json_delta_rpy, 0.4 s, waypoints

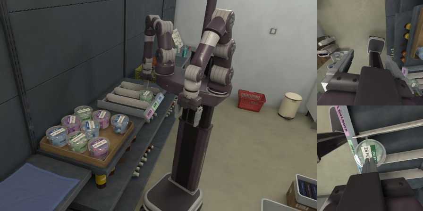R -51 -420 145, 0 1 -100, 36 -93 -1, 3. L 397 197 342, 0 0 -100, 0 -100 0, 94. Base. Camera 1216 614 905, -71 -51 -49, -61 78 9

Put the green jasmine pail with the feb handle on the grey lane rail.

{"right": {"position": {"x": -0.4, "y": -0.3, "z": -7.1}, "rotation": {"roll": -0.1, "pitch": 0.1, "yaw": 0.0}, "grip": 0.00}, "left": {"position": {"x": 0.4, "y": 0.8, "z": -0.3}}, "base": {"forward": -0.1, "left": 0.0, "turn_left": 0.0}}
